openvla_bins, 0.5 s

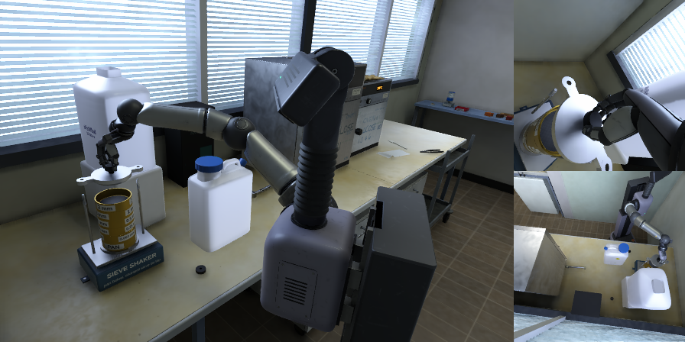R -435 -15 968, -5 91 41, -89 -23 40, 26, tips 14 20 104, 17 58 105, 3 58 105, -11 53 102. Base. Camera 769, 5 -91 -41

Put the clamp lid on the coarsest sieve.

126 148 133 130 128 130 35 128 128 128 128 128 128 128 128 128 128 128 128 128 128 128
